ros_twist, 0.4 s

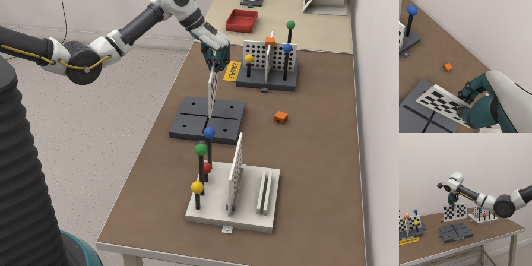R 622 -360 198, -5 0 -100, 63 -77 -3, 0, tips 16 37 124, 28 51 124, 8 53 125, -10 35 62, -21 39 55. Base. Camera -172 -1318 901, 48 63 -60, 78 -62 -3

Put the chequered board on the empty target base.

twist: {linear: {x: 0.006, y: 0.052, z: -0.100}, angular: {x: 0.00, y: 0.00, z: 0.00}}
gripper: {position: 0.000}
thumb: {thumb_x: 0.000, thumb_y: 0.000, thumb_z: 0.000}
index: {index_x: 0.000, index_y: 0.000, index_z: 0.000}
middle: {middle_x: 0.000, middle_y: 0.000, middle_z: 0.000}
ring: {ring_x: 0.000, ring_y: 0.000, ring_z: 0.000}
little: {little_x: 0.000, little_y: 0.000, little_z: 0.000}
cmd_vel: {linear: {x: 0.000, y: 0.000}, angular: {z: 0.000}}
